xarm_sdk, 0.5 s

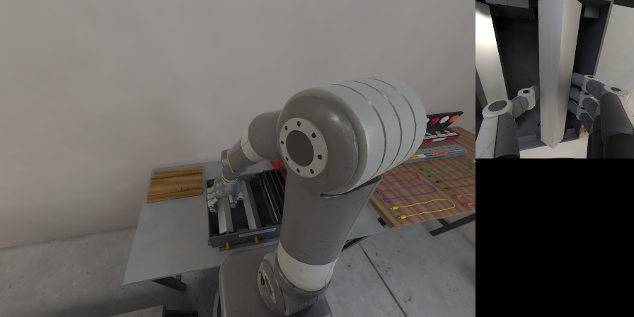R 389 143 121, 0 20 -98, 1 98 20, 50, tips 0 -37 175, 30 36 178, 0 36 178, -30 36 178. Base. Camera 20 143 788, 68 -12 -72, -18 -98 0
arm.set_servo_cartesian([388.7, 143.2, 120.7, 168.6, -0.1, 179.6])
arm.set_gripper_position(279)
arm.move_thumb(0.0, -37.3, 175.2)
arm.move_index(30.3, 36.0, 177.7)
arm.move_middle(0.0, 36.0, 177.8)
arm.move_ring(-30.3, 36.0, 177.5)
base.move(0.0, 0.0, 0.0)

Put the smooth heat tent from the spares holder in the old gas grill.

arm.set_servo_cartesian([388.1, 142.6, 82.1, 168.6, 0.0, 179.5])
arm.set_gripper_position(198)
arm.move_thumb(0.0, -11.5, 167.3)
arm.move_index(30.3, 21.7, 174.8)
arm.move_middle(0.0, 21.1, 174.8)
arm.move_ring(-30.3, 21.8, 174.6)
base.move(-0.1, 0.0, 0.0)
